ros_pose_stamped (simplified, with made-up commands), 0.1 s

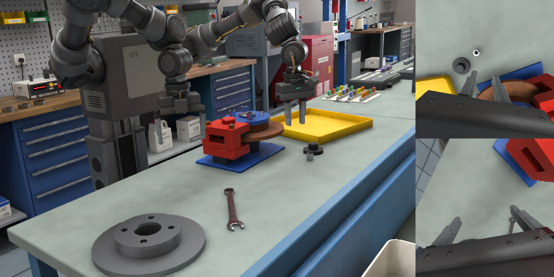R 419 -161 140, 0 -1 -100, 59 80 -1, 110. L 591 168 127, 0 0 -100, -58 -81 0, 34. Base. Camera 1211 -939 459, -64 71 -29, 76 65 -7
right_pose: {position: {x: 0.4193, y: -0.1605, z: 0.1399}, orientation: {x: 0.312, y: 0.950, z: -0.003, w: 0.000}}
right_gripper: {position: 0.1100}
left_pose: {position: {x: 0.5913, y: 0.1679, z: 0.1271}, orientation: {x: -0.952, y: 0.306, z: 0.000, w: 0.000}}
left_gripper: {position: 0.0342}
base: {forward: 0.0000, left: 0.0000, turn_left: 0.000}

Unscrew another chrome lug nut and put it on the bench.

right_pose: {position: {x: 0.4193, y: -0.1606, z: 0.1401}, orientation: {x: 0.312, y: 0.950, z: -0.003, w: 0.001}}
left_pose: {position: {x: 0.5637, y: 0.1613, z: 0.1589}, orientation: {x: -0.859, y: 0.513, z: 0.000, w: 0.000}}
base: {forward: -0.0001, left: 0.0000, turn_left: 0.000}
